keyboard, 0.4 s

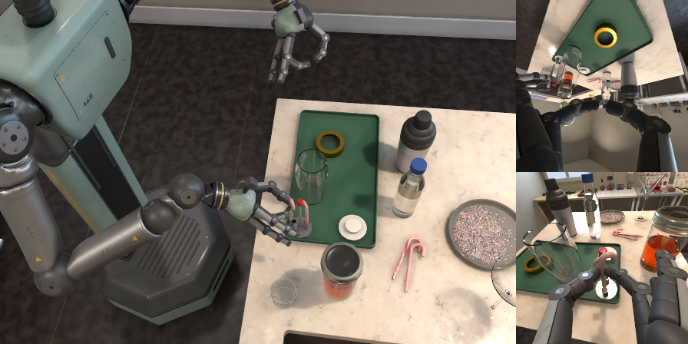R -10 1033 539, 91 40 4, 4 0 -100, 3, tips 0 -10 145, 23 82 144, 0 10 146, -23 82 144. L 63 904 843, 38 72 -58, 84 0 55, 8, tips 0 14 129, 23 -103 129, 0 -12 131, -23 -99 133. Camera 1160, -6 85 52, 100 7 0

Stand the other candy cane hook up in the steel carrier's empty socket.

R> d4 f6 s2 x3 L> x1
